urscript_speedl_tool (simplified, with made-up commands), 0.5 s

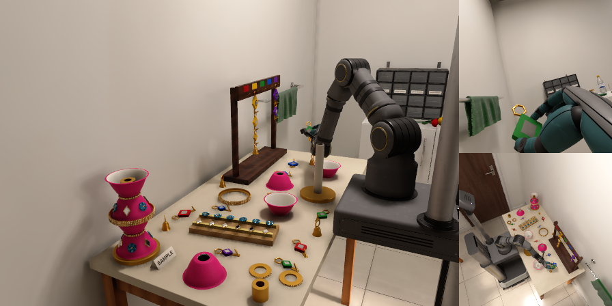R 337 385 1458, -36 25 90, 77 -46 44, 19, tips 14 16 105, 12 59 105, 6 38 53. Base. Camera 537, -1 31 95, 100 3 0

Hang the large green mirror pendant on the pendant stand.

speedl(in_tool([0.257, -0.080, 0.030, 0.52, 1.26, -0.21]), a=5)
rq_move(239)
set_thumb([0.000, 0.000, 0.000])
set_index([0.000, 0.000, 0.000])
set_middle([0.000, 0.000, 0.000])
set_base([0.000, 0.000, 0.000])
